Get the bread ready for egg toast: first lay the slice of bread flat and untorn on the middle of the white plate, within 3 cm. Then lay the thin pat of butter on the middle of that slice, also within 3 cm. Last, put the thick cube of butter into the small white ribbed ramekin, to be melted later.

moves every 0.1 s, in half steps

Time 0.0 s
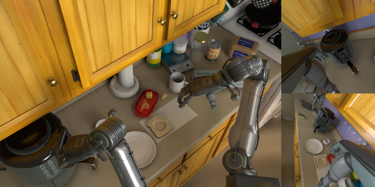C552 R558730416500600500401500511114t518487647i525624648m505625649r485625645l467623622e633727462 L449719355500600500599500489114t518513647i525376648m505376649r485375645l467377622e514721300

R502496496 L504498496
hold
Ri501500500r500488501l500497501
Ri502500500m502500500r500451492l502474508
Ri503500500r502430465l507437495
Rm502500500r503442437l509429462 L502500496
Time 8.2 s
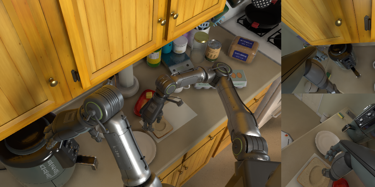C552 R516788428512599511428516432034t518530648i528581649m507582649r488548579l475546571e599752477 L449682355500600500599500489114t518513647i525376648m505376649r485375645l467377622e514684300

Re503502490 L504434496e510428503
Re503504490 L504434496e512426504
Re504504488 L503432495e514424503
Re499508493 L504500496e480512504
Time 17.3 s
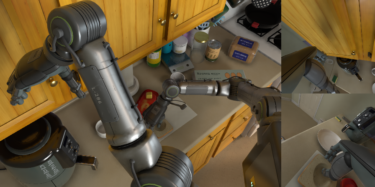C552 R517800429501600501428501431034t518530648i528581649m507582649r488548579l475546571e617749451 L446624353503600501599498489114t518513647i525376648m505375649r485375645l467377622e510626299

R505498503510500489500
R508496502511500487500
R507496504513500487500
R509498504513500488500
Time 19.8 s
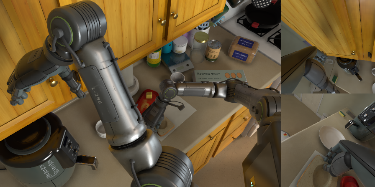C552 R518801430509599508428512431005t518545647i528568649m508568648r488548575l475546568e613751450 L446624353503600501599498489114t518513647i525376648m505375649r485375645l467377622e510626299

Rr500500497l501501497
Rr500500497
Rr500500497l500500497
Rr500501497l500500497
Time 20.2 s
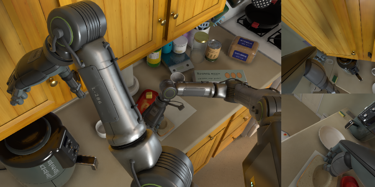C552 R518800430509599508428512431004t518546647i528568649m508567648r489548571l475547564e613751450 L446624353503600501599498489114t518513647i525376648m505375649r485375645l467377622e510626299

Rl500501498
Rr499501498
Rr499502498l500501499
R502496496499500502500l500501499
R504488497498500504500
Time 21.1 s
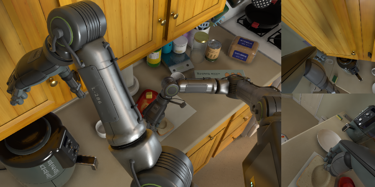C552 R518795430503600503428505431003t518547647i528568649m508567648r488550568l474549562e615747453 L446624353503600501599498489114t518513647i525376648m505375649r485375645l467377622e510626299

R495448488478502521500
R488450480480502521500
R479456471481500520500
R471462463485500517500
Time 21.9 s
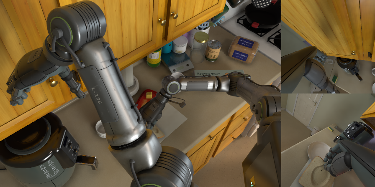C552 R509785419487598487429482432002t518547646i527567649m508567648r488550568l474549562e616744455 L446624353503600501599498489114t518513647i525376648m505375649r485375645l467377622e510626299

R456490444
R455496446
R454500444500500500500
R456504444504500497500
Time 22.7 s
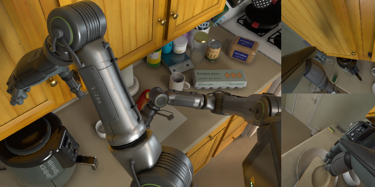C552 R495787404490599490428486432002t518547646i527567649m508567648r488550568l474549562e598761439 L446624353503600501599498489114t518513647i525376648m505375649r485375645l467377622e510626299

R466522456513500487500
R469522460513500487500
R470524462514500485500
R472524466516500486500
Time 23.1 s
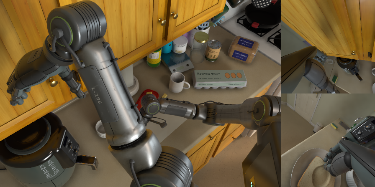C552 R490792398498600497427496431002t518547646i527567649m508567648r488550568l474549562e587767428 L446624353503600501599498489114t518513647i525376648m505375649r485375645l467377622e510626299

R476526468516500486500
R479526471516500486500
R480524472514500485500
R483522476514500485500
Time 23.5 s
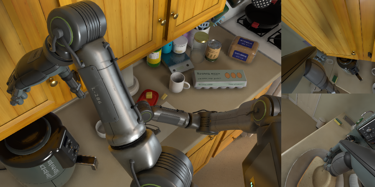C552 R486796394506600505428508431002t518547646i527567649m508567648r488550568l474549562e579770418 L446624353503600501599498489114t518513647i525376648m505375649r485375645l467377622e510626299

R486520479513500487500
R492514485
R496506491
hold
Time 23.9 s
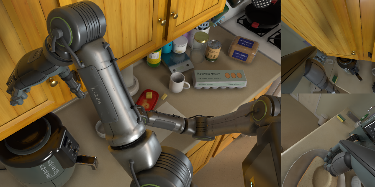C552 R485798392511599510428514432002t518547646i527567649m508567648r488550568l474549562e573771411 L446624353503600501599498489114t518513647i525376648m505375649r485375645l467377622e510626299

hold
hold
hold
hold
Rt500498500i500502500m500502500r500500502l501499502
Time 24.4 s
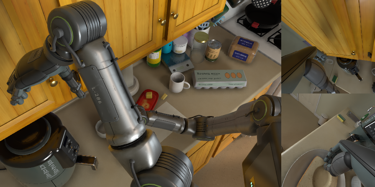C552 R485798392510599510428514432002t518547646i527567649m508567648r488550568l474549562e573771411 L446624354503600501599498489114t518513647i525376648m505375649r485375645l467377622e510626299

Rt500491502i501507501m500507501l501498505
Rt500486502i501511501m500511501r500500506l501498507
Rt500488501m500509501r500499504l500499506
Rl500499504
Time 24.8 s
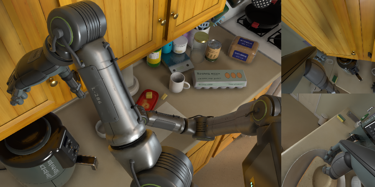C552 R485798392510599510428514432026t518534648i528578649m508578649r488549574l474547569e573771411 L446624353503600501599498489114t518513647i525376648m505375649r485375645l467377622e510626299

Rr500500502l500500502
Rr500500502
Rr500500502
Rr500500502
Rr500499502
hold
R503496499r500499501
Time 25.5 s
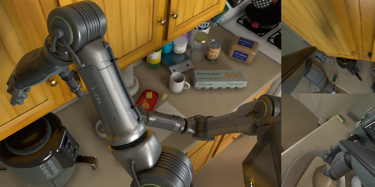C552 R485798392510599510428514432028t518533648i528578650m508578649r488548578l474547571e573771411 L446624353503600501599498489114t518513647i525376648m505375649r485375645l467377622e510626299

R503482499
R507462504500502500500
R521438517500508500500
R539426538499514502500
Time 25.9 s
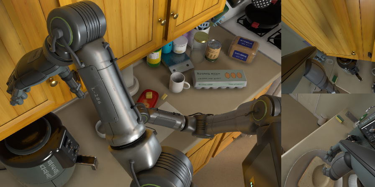C552 R486793394510599510427514433028t518533648i528578650m508578649r488548578l474547571e573770413 L446624353503600501599497489114t518513647i525376648m505375649r485375645l467377622e510626299

R564438564501524503500
R589462585498532504500
R603484599498538504500
R610496607497542505500
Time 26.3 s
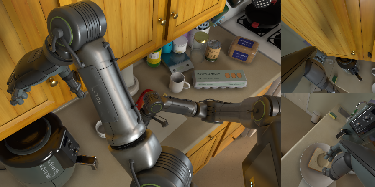C552 R499787407510599508416512447028t518533648i528578650m508578649r488548578l474547571e586765430 L446624354503600501599498489114t518513647i525376648m505375649r485375645l467377622e510626299

R611502609497544505500
R611504609497544505500
R611504609497544505500
R610506607497542505500
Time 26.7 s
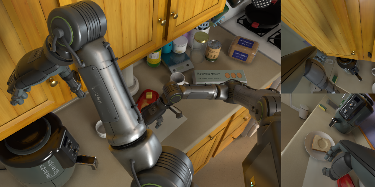C552 R516788425508600504406509468028t518533648i528578650m508578649r488548578l474547571e612752449 L446624353503600501599498489114t518513647i525376648m505375649r485375645l467377622e510626299

R603514599497538505500
R592526589498532504500
R574540571498526504500
R559550556501520503500
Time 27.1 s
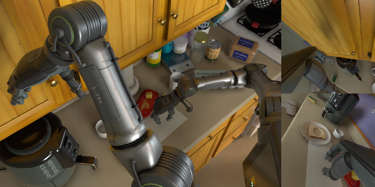C552 R529792438506600501401506485028t518533648i528578650m508578649r488548578l474547571e633734459 L446624354502600501599498489114t518513647i525376648m505375649r485375645l467377622e510626299

R546554543501514503500
R537550534502510501500
R525536522
hold
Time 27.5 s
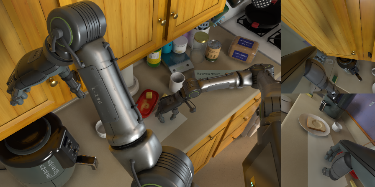C552 R534800444506600501401506490028t518533648i528578650m508578649r488548578l474547571e640733458 L446624353503600501599497489114t518513647i525376648m505375649r485375645l467377622e510626299

hold
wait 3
R502498496
R504498497
R508500502
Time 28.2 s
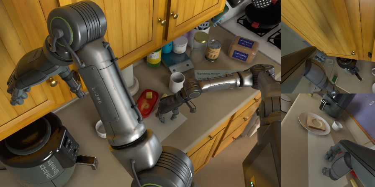C552 R535800444506600501401506491028t518533648i528578650m508578649r488548578l474547571e641733457 L446624354503600501599498489114t518513647i525376648m505375649r485375645l467377622e510626299

R514500507
R524500514
R534500522
R540500527
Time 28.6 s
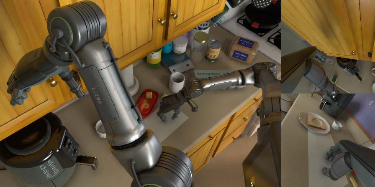C552 R537801446506600501401506490028t518533648i528578649m508578649r488548578l474547571e643730458 L446624353503600501599498489114t518513647i525376648m505375649r485375645l467377622e510626299

R546498530
R546498530
R542498528
R534498522
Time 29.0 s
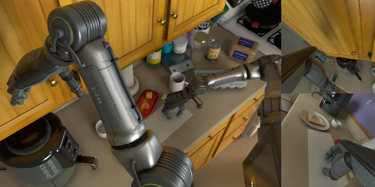C552 R544801451506600501401506490028t518533648i528578649m508578649r488548578l474547571e648721461 L446624353503600501599498489114t518513647i525376648m505375649r485375645l467377622e510626299

R524498514i499500499
hold
hold
Ri501500501
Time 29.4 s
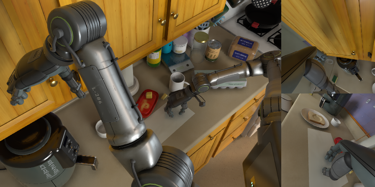C552 R547801453506600501401506491028t518533648i528578648m508578649r488548578l474547571e649717462 L446624353503600501599498489114t518513647i525376648m505375649r485375645l467377622e510626299

hold
hold
Ri500501500
R503494499
R502478501502504501500
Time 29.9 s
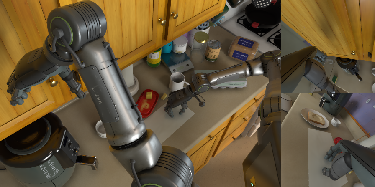C552 R547800453506600501401506491028t518533648i528579649m508578649r488548578l474547571e649717463 L446624353503600501599498489114t518513647i525376648m505375649r485375645l467377622e510626299

R499456502501508503500
R495436506504516504500
R493424510505526507500
R492426512507530508500
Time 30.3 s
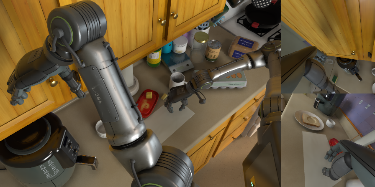C552 R546791455504600503400504500028t518533648i528579649m508578649r488548578l474547571e648707467 L446624353503600501599498489114t518513647i525376648m505375649r485375645l467377622e510626299

R490434511506528510500
R492454507505520507500
hold
hold
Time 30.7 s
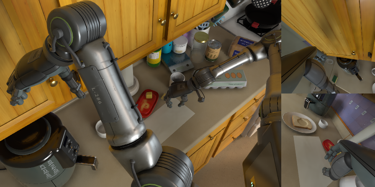C552 R544785456501600505401500511028t518533648i528579649m508578649r488548578l474547571e646696470 L446624353503600501599498489114t518513647i525376648m505375649r485375645l467377622e510626299

hold
R504496497
hold
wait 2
Rt500495501i500506501m500496497
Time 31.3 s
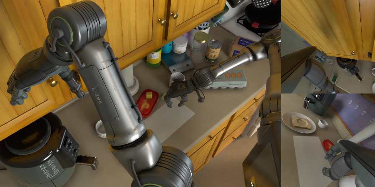C552 R544784456501600505401500511028t518533648i528579649m508578649r488548578l474547571e646696470 L446624353503600501599498489114t518513647i525376648m505375649r485375645l467377622e510626299

Rt500482503i497521503m498482483
Rt500466501i497535501m499473460
Rt500463499i492534498m500480449
Rt500472497i493523496m501492464
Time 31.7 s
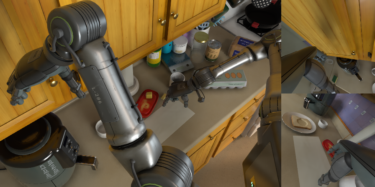C552 R544784456501600505401500511071t518495649i522618650m507551600r488548578l474547571e646696470 L446624353503600501599498489114t518513647i525376648m505375649r485375645l467377622e510626299

Ri494511497m501499484
Rm501500494
Rm500501495
R502494501500502500500t500502500i499494501
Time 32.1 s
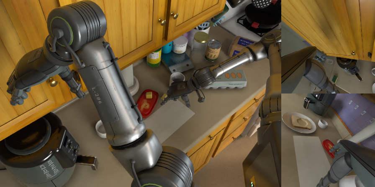C552 R544784456501600505401500511082t518487647i518624648m507551589r488548578l474547571e646696470 L446624353503600501599498489114t518513647i525376648m505375649r485375645l467377622e510626299

R496486516504510497500t500505501i499491501
R490476533509522496500t500508501i499489501
R481474551514534494500t500510500i500490500
R477480564519542494500t500511500i500490500
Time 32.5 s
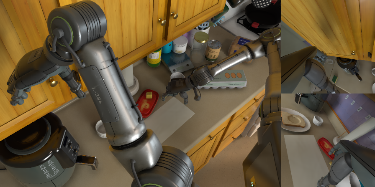C552 R542782462504599509403502523065t518498648i518609649m507552588r488548578l474547571e643694471 L446624353502600501599498489114t518513647i525376648m505375649r485375645l467377622e510626299

R472492573521546493500t500511500i500489500
R473504576521548493500t500510500i500489494
R473522576520548492500t500509498i500489489
R476540571520546492500t500510491i501491484
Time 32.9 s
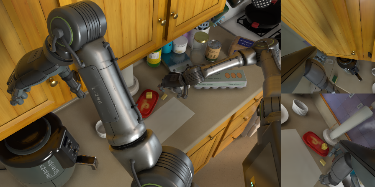C552 R538783475511598518412502547044t518511647i518594640m507552588r488548578l474547571e639707470 L446624354503600501599498489114t518513647i525376648m505375649r485375645l467377622e510626299

R479556559517540493500t501511484i502492487
R483564547514532494500t501510483i502491492
R487564536512524495500t501508489i501490497
R489560526511520496500t501508495i500497499
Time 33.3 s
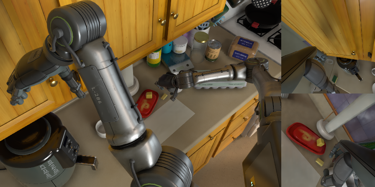C552 R535793483518596522421501561025t520524629i520582630m507552588r488548578l474547571e633728463 L446624354503600501599498489114t518513647i525376648m505375649r485375645l467377622e510626299

R495542515508512497500t501509499i500497500
Rt499497502i500498499
Rt499498501i501494499m500500498r500500498l501500498
R501502498t500500499i500499500m501500500r500500501l501500500
